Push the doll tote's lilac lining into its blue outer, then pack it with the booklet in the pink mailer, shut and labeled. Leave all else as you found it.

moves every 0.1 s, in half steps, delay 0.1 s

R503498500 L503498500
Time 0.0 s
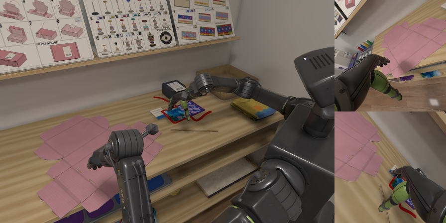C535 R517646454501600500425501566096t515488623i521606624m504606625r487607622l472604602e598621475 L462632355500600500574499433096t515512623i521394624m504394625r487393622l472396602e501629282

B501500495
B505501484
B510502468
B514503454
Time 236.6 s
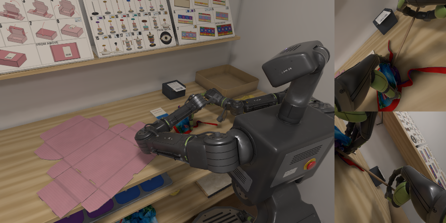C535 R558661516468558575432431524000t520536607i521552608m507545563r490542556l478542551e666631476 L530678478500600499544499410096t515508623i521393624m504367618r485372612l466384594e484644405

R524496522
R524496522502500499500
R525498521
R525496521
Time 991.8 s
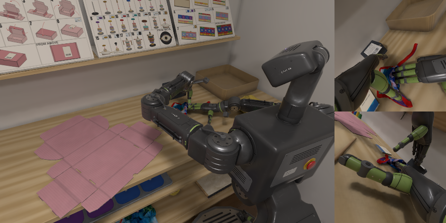C535 R553688500464593511414463535096t623507535i526642600m504649606r483643599l476537555e665650469 L534662508511599499502498400096t515513623i524376615m504368618r484364606l463379588e489613418

L506466510503504503500
L506468508
L505470506501502502500
L504476505501502502500
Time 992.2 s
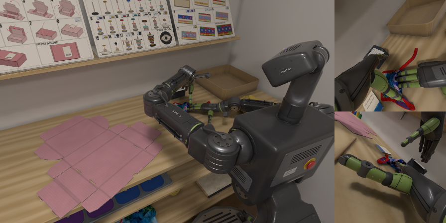C535 R553688500464593511414463535096t623507535i526642600m504649606r483643599l476537555e665650469 L535655511510600499500499400096t515513623i524376615m504368618r484364606l463379588e491610420

L503484503501502502500
L501492502
hold
hold
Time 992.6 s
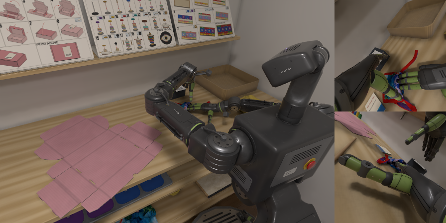C535 R553688500464593511414463535096t623507535i526642600m504649606r483643599l476537555e665650469 L536653512509600500499500400096t515513623i524376615m504368618r484364606l463379588e492609421

hold
L502498499t500493501i500527510m502530507r502550515l507540517
L506498500r505589492l514575501
L509498505500498503500t500492501i500522506r505583452l514572463
L511498507i500510502m501507501e515488508
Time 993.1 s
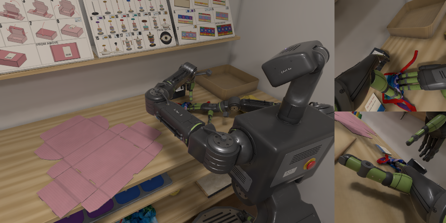C535 R553688500464593511414463535096t623507535i526642600m504649606r483643599l476537555e665650469 L537653512509600500499500400096t515508624i524397624m506392625r490418619l471423605e493609422

Re498492504 L515498508501498502500i500508500m500506500e517492511
L515498508500496500500t500497500i500506500
L515498511500496500500t500496500i500505500m500505500
L513504510500498503500t500495500i500506500m500505500
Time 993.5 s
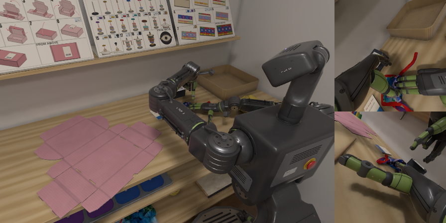C535 R553688500464593511414463535096t623507535i526642600m504649606r483643599l476537555e665649469 L540652514507600500501500400081t515502624i524410625m506402625r490460566l479461560e496607424

L515500508500498503500t500495500i500506500m500505500
L516498510501496502500t500496500i500506500m500505500
L516498510t500496500i500505500m500505500
L515498508501498502500t500496500i500505500m500505500
